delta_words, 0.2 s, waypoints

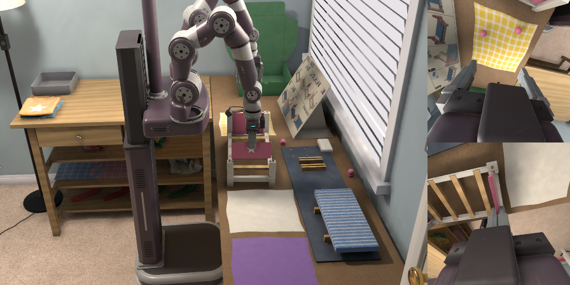R 128 930 1580, 1 100 1, -2 1 -100, 5. L 149 883 2098, 0 100 -1, -100 0 -9, 94. Base. Camera 1876, -1 50 86, 100 2 0

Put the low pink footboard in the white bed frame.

R down 3 tipaway 0 close 5
